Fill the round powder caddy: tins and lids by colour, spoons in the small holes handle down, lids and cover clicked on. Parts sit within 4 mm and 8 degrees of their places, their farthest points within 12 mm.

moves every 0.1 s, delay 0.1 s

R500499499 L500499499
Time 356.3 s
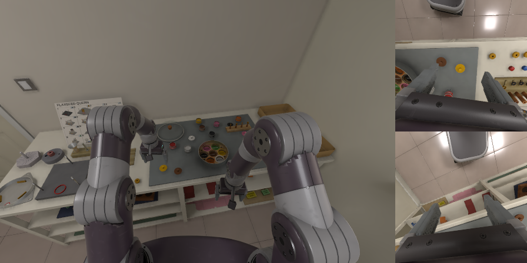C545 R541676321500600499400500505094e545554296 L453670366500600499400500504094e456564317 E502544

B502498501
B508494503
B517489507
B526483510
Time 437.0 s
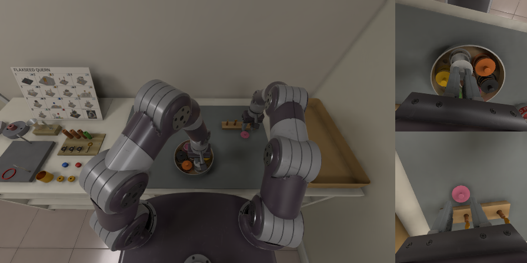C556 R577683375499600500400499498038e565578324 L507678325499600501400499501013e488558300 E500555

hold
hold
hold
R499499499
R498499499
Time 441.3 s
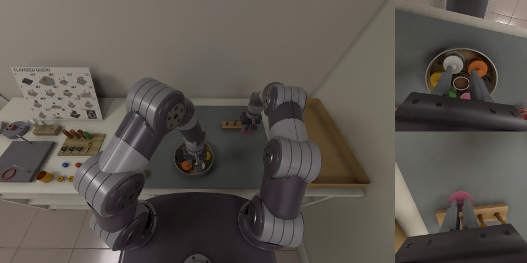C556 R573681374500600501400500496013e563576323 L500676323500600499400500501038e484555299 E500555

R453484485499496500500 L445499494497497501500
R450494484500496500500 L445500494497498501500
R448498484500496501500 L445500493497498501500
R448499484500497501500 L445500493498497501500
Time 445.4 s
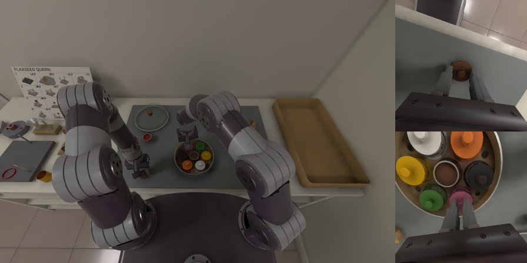C556 R495684352500600500403500476013e519574312 L439692317501599486401500489038e442567313 E500555

hold
hold
R501499499
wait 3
R501499499500500500525 L501499499500500500462
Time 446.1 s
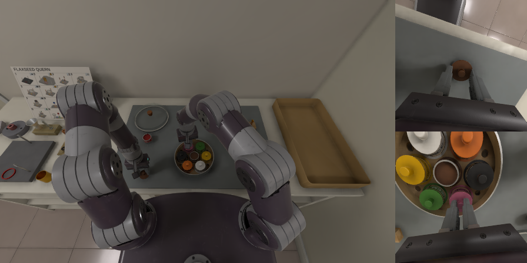C556 R495684352500600500403500476013e519574312 L439692316501599486401500489038e442566312 E500555

hold
hold
hold
R501499499
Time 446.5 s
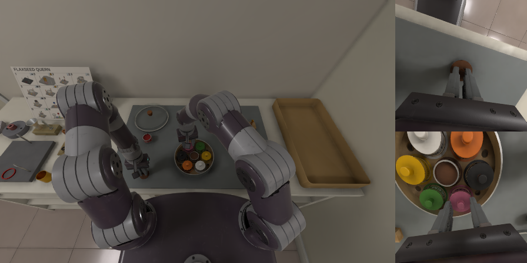C556 R495684352500600500403500476038e519574312 L439692316502599486401500489012e442566312 E500555

R502490499500499500500 L501490499500501500500
R504480499500497500500 L502477500500502500500
R516477506501492501500 L509464502500504500500
R530481516501486501500 L518457504500506500500
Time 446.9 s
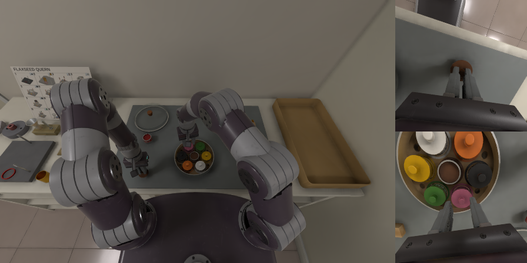C556 R496679352500600500404500473038e520572311 L440686316501599486400500491012e443562310 E500555

R540488523501482500500 L531463509500508500500
R543494525501481500500 L542474513499508500500
R544498525502480500500 L549486517499508499500
R544499525502480500500 L552494517500507499500
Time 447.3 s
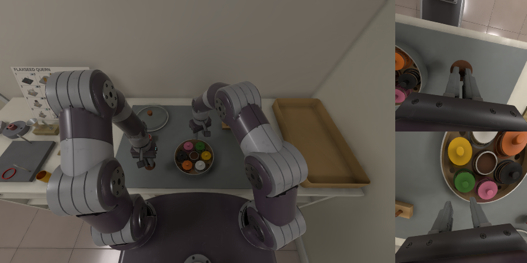C556 R512674362498600501414499449038e529568314 L453672321498599486400499503012e454552302 E500555

R543499525501481500500 L552499516500507499500
R543500525501481500500 L553500517501507499500
R543500524502481500500 L553500517500507498500
R544499525502481500500 L553500517500508498500
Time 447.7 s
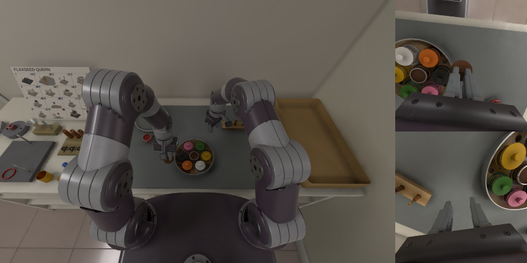C556 R530675372497600502432499427038e539570319 L474672328497599487401499513012e467553304 E500555

R544499525501481500500 L553503517500508499500
R543500525501481501500 L551506517501507499500
R543500525501480501500 L542512514501506499500
R542500524502481500500 L530517509500505499500
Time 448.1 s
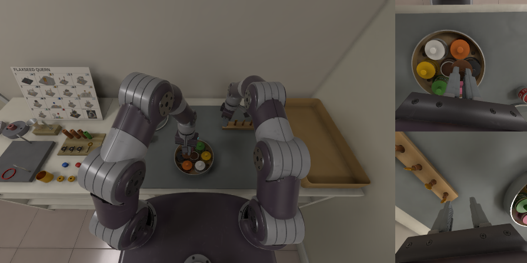C556 R549675383494600502455499411038e550575324 L495673336496599487403499524012e479558307 E500555

R536501521502483500500 L516514504500503499500
R529502516501486500500 L506506501
R517502509500492500500
hold
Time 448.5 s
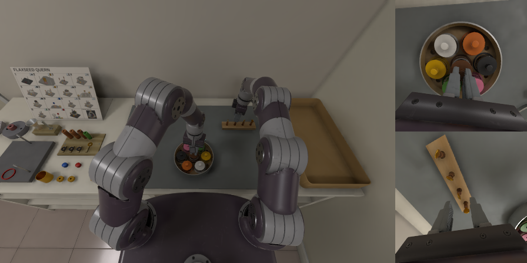C556 R563676390493600501477499403038e559583329 L501678337496599487404500527012e485563310 E500555

R499499500
hold
hold
hold
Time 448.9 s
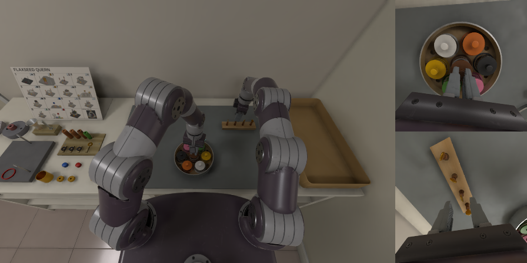C556 R564676391493600501477499403038e560585330 L501678337496599487404500527012e485563310 E500555

hold
R498499498 L498499499
R497499498
R498499499
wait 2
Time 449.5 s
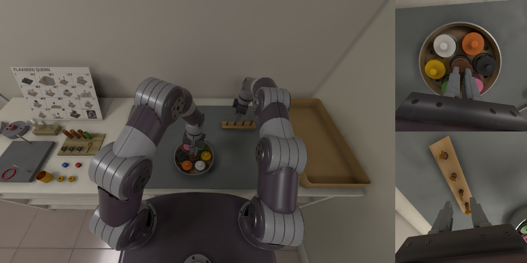C556 R563676391493600501477499403038e559585330 L500678337496599487404500527012e485563310 E500555

R499502498501500500488 L500504499
R498506498 L500508498
R498512498 L500508498
R498515499 L500505499
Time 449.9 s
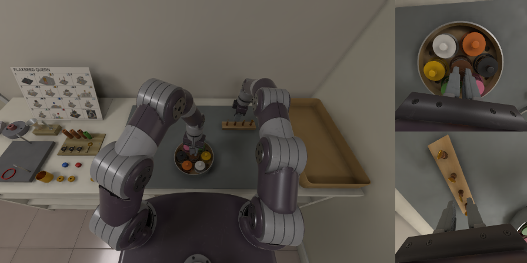C556 R563678391493600502477500403026e559585330 L500680337496599487404500527012e485565311 E500555

R499514499 L499503499
R499510499 L499503499
R500505499 L499505499
L500507499
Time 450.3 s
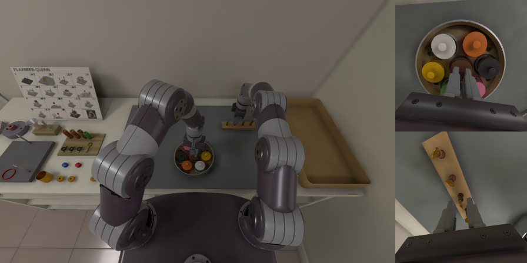C556 R563684391493600502477500403026e559589331 L500682337496599487404500527012e486566312 E500555

R500499499 L499511499
L499515498
L499518498
hold
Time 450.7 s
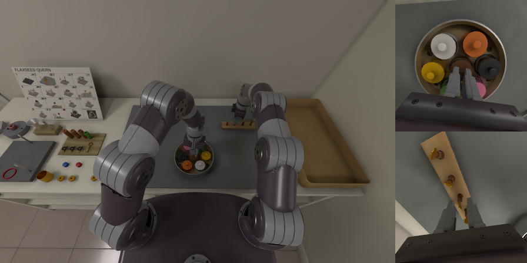C556 R563684391493600502477500403026e560590332 L501683338496599487404500527012e486567314 E500555

L499511499
L500503499
L500502499
hold
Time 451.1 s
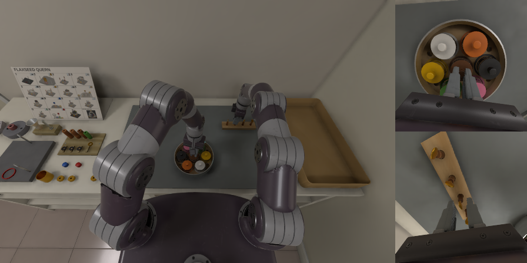C556 R563684391493600502477500403026e559590331 L501683338496599487404500527012e486567313 E500555

hold
L499502498
R499499499 L499499499
hold
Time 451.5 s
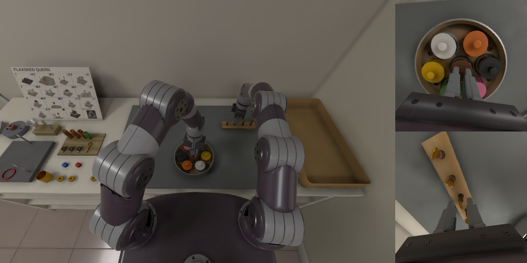C556 R563684391493600502477500403026e559589331 L501683338496599487404500527012e486567312 E500555

hold
hold
R499499498500500500480 L500499499500500500526
hold
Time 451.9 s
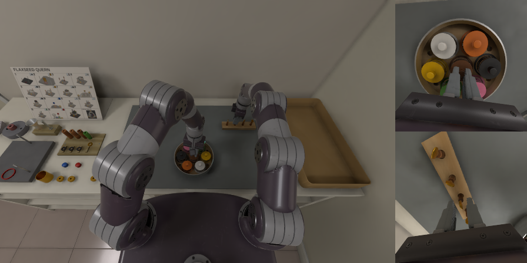C556 R563684391493600502477500403026e559589331 L501683337496599487404500527015e486567312 E500555

hold
hold
R500498499 L499499499
R500489499 L499491498
R499476499 L497479498500498500500
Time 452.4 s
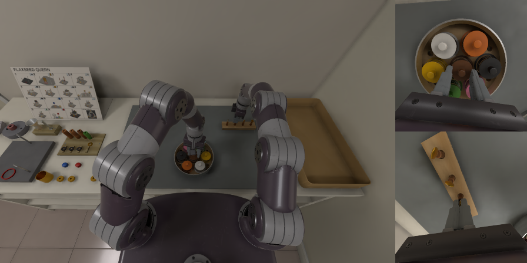C556 R563683390493600502477500403004e559589331 L501682337496599486404500527038e486567312 E500555

R494463496500502500500 L487469499500493500500
R486454492500504500500 L474464500500487500500
R473463484500505500500 L461472502500484500500
R460479477500505500500 L451484503500484500500
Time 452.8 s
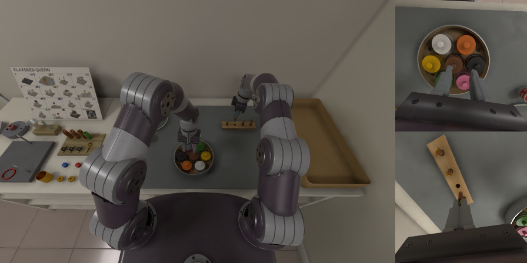C556 R559668389493600503474501404004e557579327 L494670338498599487401500515038e480558307 E500555

R452492473499505500500e475476487 L445493503500483501500e481495499
R450497472499505500500 L444497503500483501500
R450500471499505500500 L444500503500483500500
R451500471499505500500 L445501503500484500500
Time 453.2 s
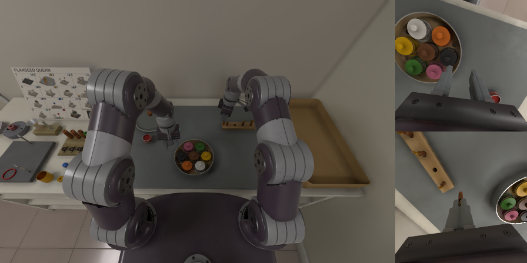C556 R540665378494600503467501406004e548568321 L472668339502599486400500490038e467554307 E500555

R451499471499505501500 L445500503500483501500
R450500471500505501500 L445500503500483501500
R451500471500505500500 L452501502500486501500
R451500472499504500500 L462503502500489501500
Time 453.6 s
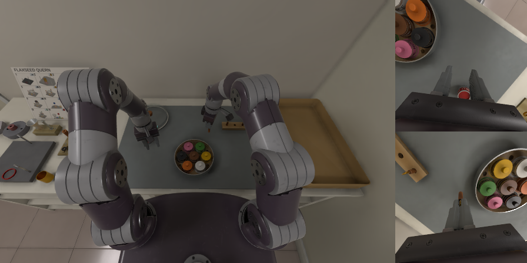C556 R519665367494600504460501409004e538563314 L449668341506599487406501467038e453555308 E500555

R451500472499504501500 L477503501500493501500
R451500471499505501500 L491501500
R452501471500505501500
R453503472500505501500 L501499499500500501500
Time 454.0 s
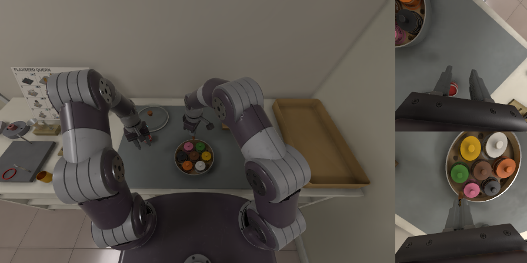C556 R498665356495600503453501411004e527562308 L441669342506599487409501460038e447556308 E500555

R463511477500504501500 L501499499
R475518485499503501500
R488516492499502501500
hold
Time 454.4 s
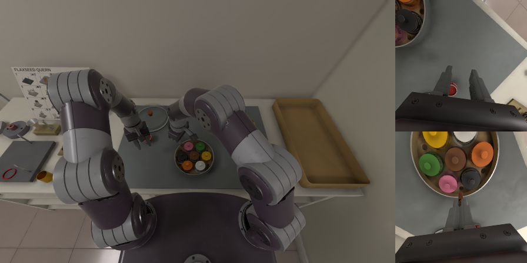C556 R484671349495600503449500414004e518565305 L441669342506599487409500459038e447556309 E500555

R500501499
hold
hold
R501499499
hold
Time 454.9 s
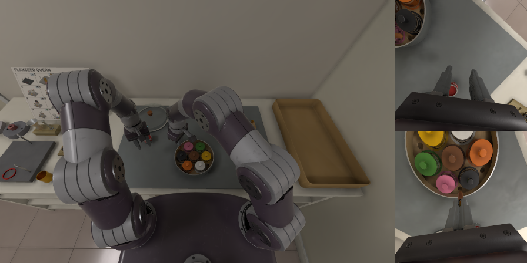C556 R484672349494600503448500414004e517566306 L441669342506599487409500460038e447556309 E500555

L502499499
hold
L502499499
hold
hold
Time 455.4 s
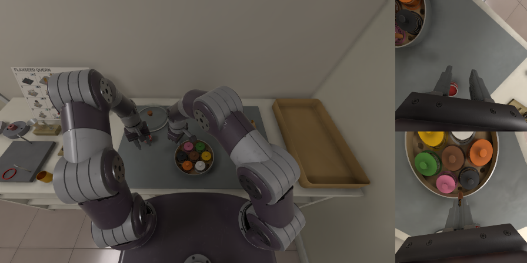C556 R484672349494600503448500414004e517566305 L442669342506599487409500460038e447556309 E500555

R501506500 Le501503496
R501514500
R501517500
R501514500
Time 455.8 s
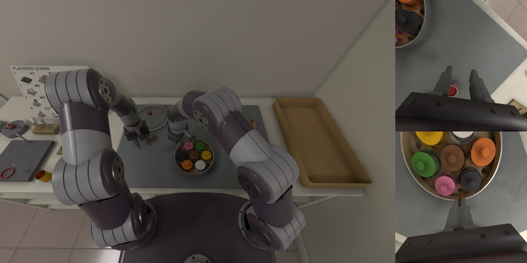C556 R484674349494600503448500414004e516567306 L442667342506599487409500460038e448555308 E500555

R501513499
R501509499
R501508499
R501507499
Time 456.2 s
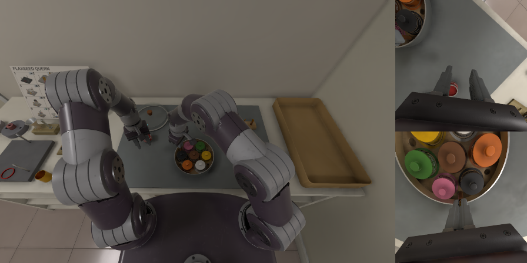C556 R484679349494600503448500414004e515570308 L442667342506599487409500460038e448555307 E500555

R501507499
R501506499
hold
hold
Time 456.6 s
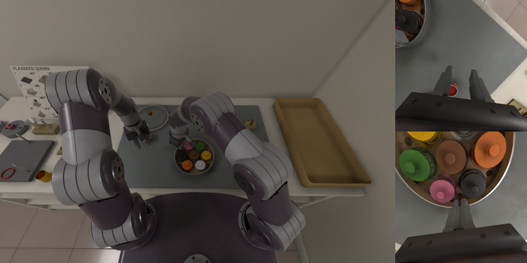C556 R484682349494600503448500414004e514572309 L442667342506599487409500460038e448555307 E500555

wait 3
R502499499
R503499499
hold
hold
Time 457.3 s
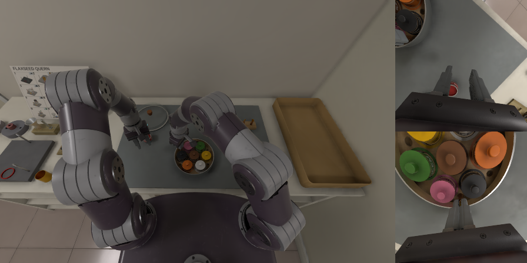C556 R484682349494600503448500414004e515572309 L442667342506599487409500460038e448555307 E500555

hold
R501499499500500500522 L501499499500500500488
hold
hold
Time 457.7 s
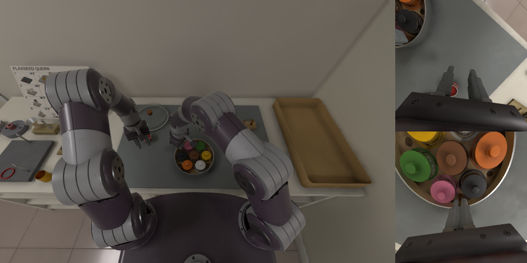C556 R484682349494600503448500414006e515572309 L442667342506599487409500460026e448555307 E500555

hold
R501493499
R501481499
R509469499500504500500 L507499502501501501500
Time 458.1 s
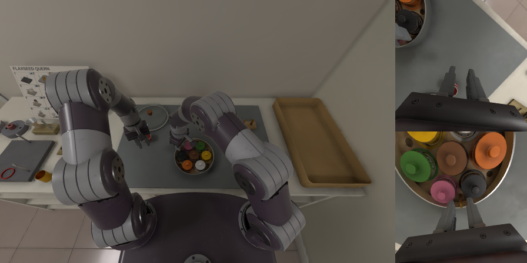C556 R484681349494600503448500414026e515572308 L442667342506599487409500459026e448555307 E500555

R523463499500510499500 L518499506502503501500
R538469498499514499500 L532499513504505502500
R550482498499515499500 L544500519506507502500
R557492499499515499500 L550501522506508502500
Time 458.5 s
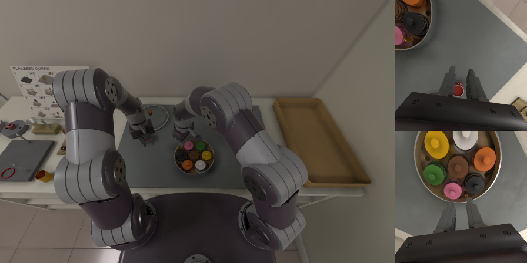C556 R493668349495600504439500421026e522561304 L449667345504599490407500463026e452555308 E500555

R558497499499515498500 L551501523506508501500
R558500498499516498500 L552501523507508501500
R558500497499516498500 L552500523507509501500
R558500497499515499500 L552500522507509501500
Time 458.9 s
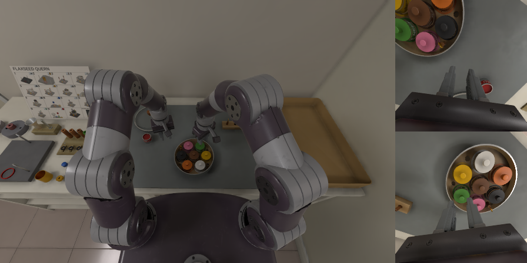C556 R516666348497600504423500437026e534556303 L469668355500600498403499474026e464557311 E500555

R558500498499515499500 L552501523507509500500
R558500498499516498500 L552501523507509500500
R558500498499516498500 L552501523507509500500
R558500498499515498500 L552501523507509500500
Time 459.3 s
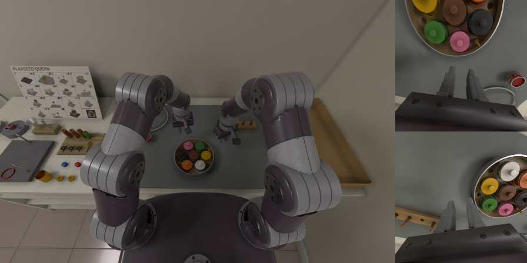C556 R539666347498600503410499455026e546554302 L491669364498600507401499487026e476562313 E500555

R557500498499515499500 L552500523507508499500
R557500498499515499500 L551500523507508499500
R557500498498516498500 L552500524508509499500
R552501497498514498500 L552501524508509499500
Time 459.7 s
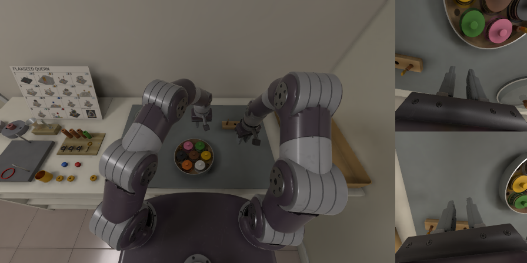C556 R563666346498600502403499476026e558553302 L513669374499599517400499499026e488569316 E500555

R543502498499512499500 L551501523507509499500
R529502498500508499500 L551501523507509499500
L551502524507509498500
R502499499 L545504521507509498500
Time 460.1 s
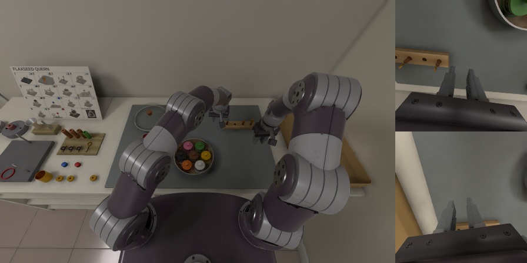C556 R581667345499600500400499493026e566555303 L534670384502597526401499512026e498582318 E500555

L536507517506507498500
L523507511505505499500
L510504505
hold
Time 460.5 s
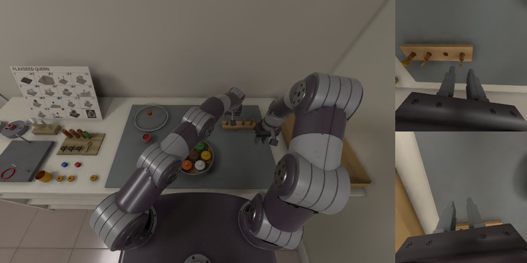C556 R582667345500600500400500494026e567555303 L550673391507594533402499522026e506598320 E500555

hold
L498499499500500499500
L499499499
hold
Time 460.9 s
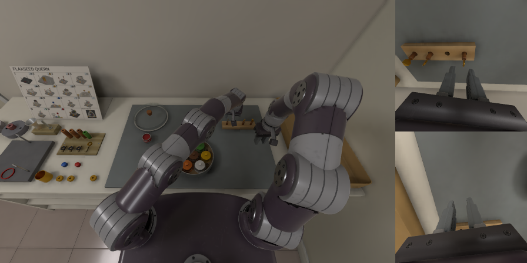C556 R582667345500600500400500494026e567555303 L551673392507594533403500523026e506599320 E500555

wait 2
R498499499 L498499499
L497499499
R498499499
hold
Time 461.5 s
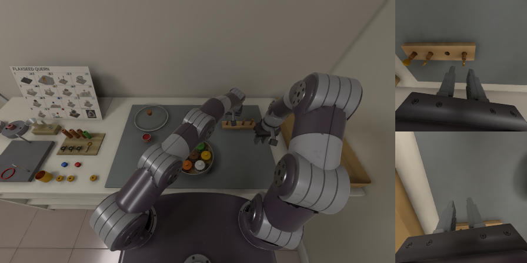C556 R581667345500600500400500494026e567555303 L551673392508594533403500523026e506598320 E500555

hold
L498502500
L497507500
L497513500
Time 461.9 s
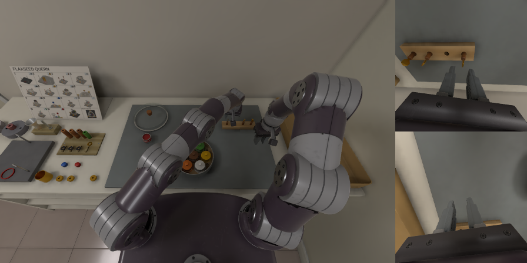C556 R581667345500600500400500494026e566555303 L550674392508594533403500523026e505599320 E500555

L498516500
L499514499
L499510499
hold
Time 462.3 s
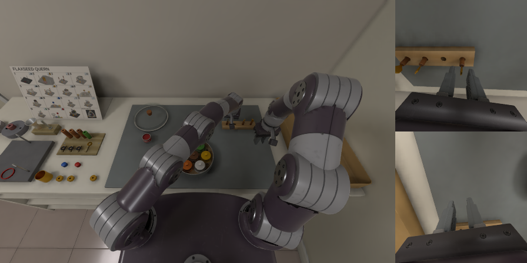C556 R581667345500600500400500494026e566555303 L550680392508594533403500523026e506603321 E500555

L499501499
hold
hold
L499498498500500500480
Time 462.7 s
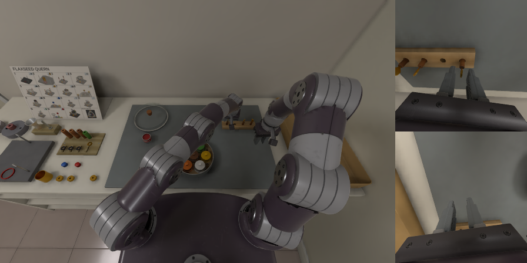C556 R581667345500600500400500494026e566555303 L550682392508594533403500523026e506605321 E500555

hold
hold
L499499499500500500497
R499499501 L499497499
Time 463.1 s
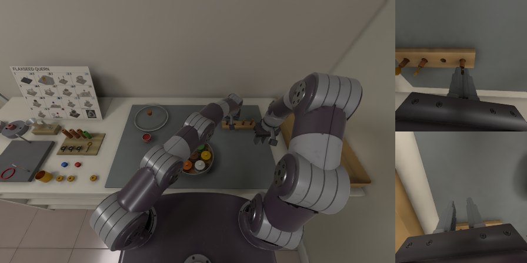C556 R581667345500600500400500494026e566555303 L550681392508594533403500523004e506604321 E500555

R500500511500497500500 L499487499
R502501524501492500500 L497474498501499500508
R504503538502488500500 L490464491500496500500
R505504548503485500500 L481461481500494500500
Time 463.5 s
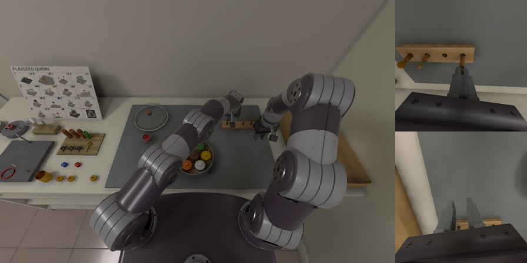C556 R582668352500600500401500486026e567558306 L550675392507594534402500522004e505600320 E500555

R505504553503484500500 L470469471500493500500
R505504553503484500500 L462483464499493500500
R505504553503484501500 L459493461498492501500
R505506552503484501500 L458497460499492501500
